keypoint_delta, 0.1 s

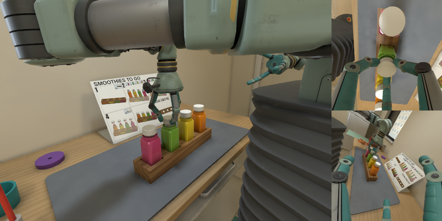R 399 57 704, -95 8 -30, -30 -1 95, 142, tips 0 -82 147, 71 41 147, -71 41 147. L 1 185 481, -1 100 -1, -99 -1 12, 34, tips 0 24 145, 22 -12 145, -22 -13 145. Base. Camera 346, -2 31 95, 100 5 0

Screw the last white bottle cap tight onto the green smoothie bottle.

R500500500 L499501500526500519478499481t500480490i475515485m526515485 B500500500
